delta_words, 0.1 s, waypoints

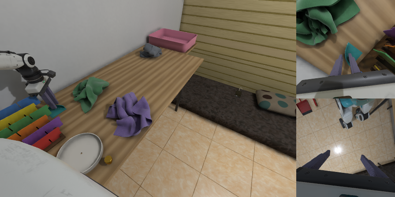R 368 239 -2, 0 100 0, -46 0 89, 128. L -518 508 484, 0 100 0, 21 0 -98, 25. Base. Camera 537, 0 69 72, 100 0 0

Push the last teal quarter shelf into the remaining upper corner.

R up 1 tipaway 0 L right 0 close 25 B500500500
